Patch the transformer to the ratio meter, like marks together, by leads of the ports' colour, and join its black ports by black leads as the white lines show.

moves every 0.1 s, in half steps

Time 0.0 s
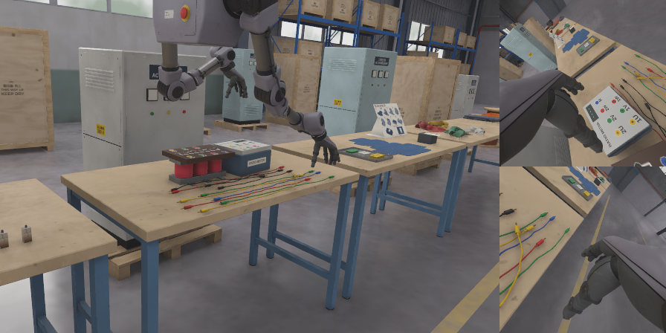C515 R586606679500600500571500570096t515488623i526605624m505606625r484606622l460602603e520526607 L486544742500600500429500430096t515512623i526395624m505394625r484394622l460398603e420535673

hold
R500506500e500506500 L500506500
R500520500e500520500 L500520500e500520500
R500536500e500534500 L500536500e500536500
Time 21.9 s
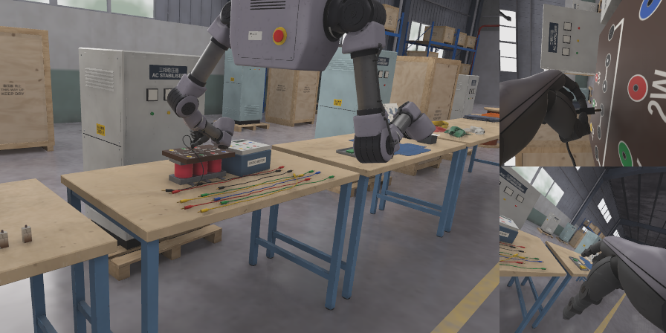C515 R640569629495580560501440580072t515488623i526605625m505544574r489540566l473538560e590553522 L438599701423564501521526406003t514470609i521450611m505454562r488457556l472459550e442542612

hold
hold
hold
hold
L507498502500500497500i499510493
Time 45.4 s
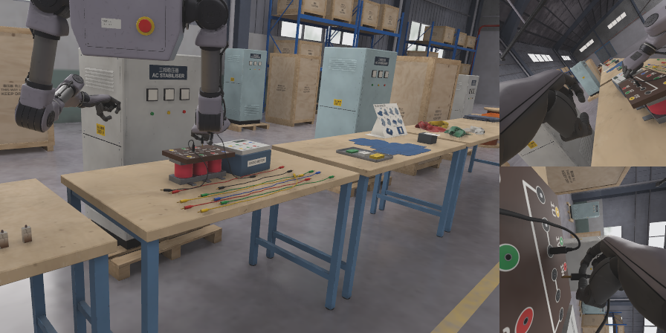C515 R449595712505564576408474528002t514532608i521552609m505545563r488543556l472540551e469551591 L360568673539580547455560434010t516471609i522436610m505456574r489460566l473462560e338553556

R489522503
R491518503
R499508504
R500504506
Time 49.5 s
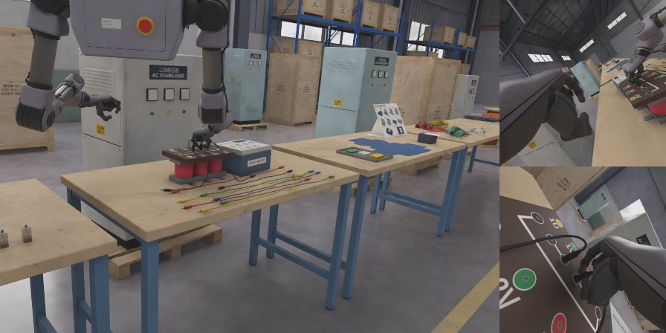C515 R449604708494592539413476543000t508536607i521554612m505546562r488543555l472540551e470547602 L359568673539579547455561434010t516471609i522436610m505456574r489460566l473462560e339553556

R509534475
R509538475
R509540475
hold
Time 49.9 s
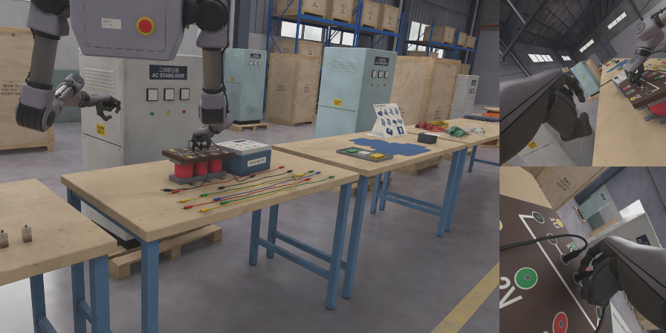C515 R449605708494592540413475543000t508537607i521554612m505546562r488543556l472540551e471547602 L359568673539579547455561435010t516471609i522436610m505456574r489460566l473462560e339553556

hold
R503520486t510517492
R500504497t509511495i499485488m500500502r500499502l500499502
R500502500t507501499i500498494m500499506r500499505l500499504
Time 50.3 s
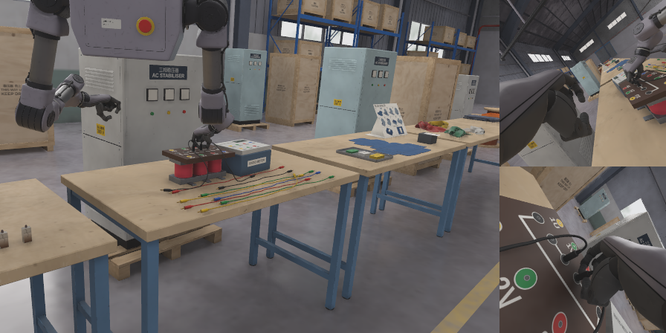C515 R449605708494592538413477543000t508536607i521554612m505546562r488542556l472540551e470546603 L360568673539580547455561434010t516471609i522436610m505456574r489460566l473462560e339553556

R500498497t505494501i501508497m500498509r501496507l501497506
R500482492501500501500t506493501i501510498m500499509r500497508l501498506
R500464489503500503500t504492501i501509499m500500509r500500506
R497438491503498503500t502496500i500504500m500500509l500500503
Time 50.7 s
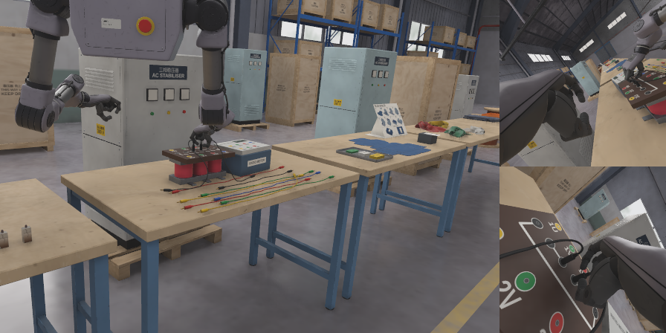C515 R449601706493592539413476543010t515530608i522564609m505544572r489539565l473537558e471547601 L360568672539580547455560434010t516471609i522436610m505456574r489460566l473462560e338553556

R499418493500498503500t501499500m500499504r500501501
R500404492497498503500i500499501m500499500
R502400487496500501500
R505398482494504503500
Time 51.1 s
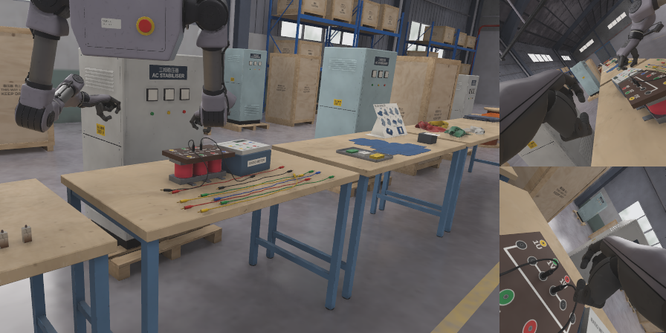C515 R449581704492592538413475543010t516528608i522564610m505543575r489540566l473537560e472548598 L360568673539580547455560434010t516471609i522436610m505456574r489460566l473462560e338553556

R510402473490510504500
R520416461483520505500
R525434451476530510500
R528464448473536512500
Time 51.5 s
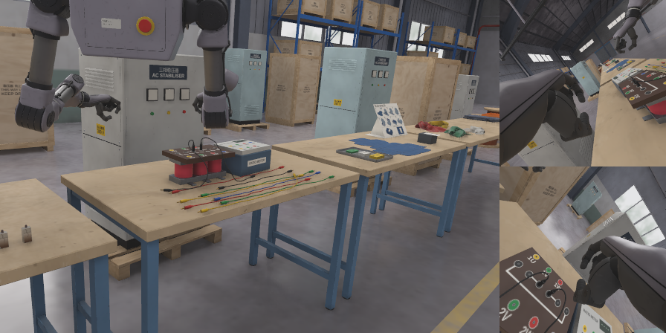C515 R452562696492596528421477557010t516529608i522564610m505543575r489540566l473537560e474549596 L360568673539580547455560434010t516471609i522436610m505456574r489460566l473462560e338553556

R529486452474540514500
R526504458476542515500
R523512461476540515500
R525516462477540514500
